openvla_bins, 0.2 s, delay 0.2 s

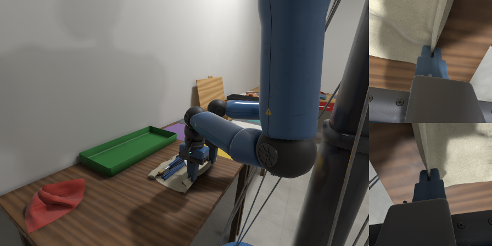R 117 157 823, -4 95 32, -84 -21 50, 3. L 28 194 699, -4 95 31, 84 21 -50, 3. Base. Camera 456, 4 -95 -32

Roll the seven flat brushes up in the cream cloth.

129 133 129 128 128 128 1 129 133 129 128 128 128 2 128 128 128
